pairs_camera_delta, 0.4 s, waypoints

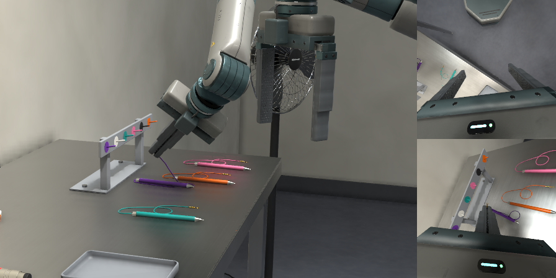R -106 20 1437, -54 51 67, 79 59 18, 2. L 126 -24 1065, -2 97 23, 51 21 -84, 128. Camera 434, 2 -97 -23

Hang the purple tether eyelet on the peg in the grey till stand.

R: position x=-5 y=+0 z=-8 rotation rx=+13.8 ry=-15.5 rz=-6.4 grip=-2 | L: position x=+0 y=+0 z=+0 rotation rx=+0.0 ry=+0.0 rz=+0.1
